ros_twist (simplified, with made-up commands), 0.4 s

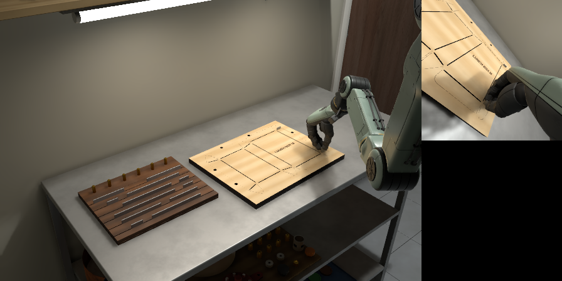R 522 -253 46, -10 -19 -98, 99 10 -12, 0, tips 19 48 148, 30 65 149, 9 64 150, -14 52 68. Camera -299 771 798, 71 -49 -50, -57 -82 -1

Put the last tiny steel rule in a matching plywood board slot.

twist: {linear: {x: -0.007, y: -0.011, z: -0.011}, angular: {x: 0.38, y: -0.23, z: 0.03}}
gripper: {position: 0.000}
thumb: {thumb_x: 0.000, thumb_y: 0.000, thumb_z: 0.000}
index: {index_x: 0.000, index_y: 0.000, index_z: 0.000}
middle: {middle_x: 0.000, middle_y: 0.000, middle_z: 0.000}
ring: {ring_x: 0.000, ring_y: 0.000, ring_z: 0.000}
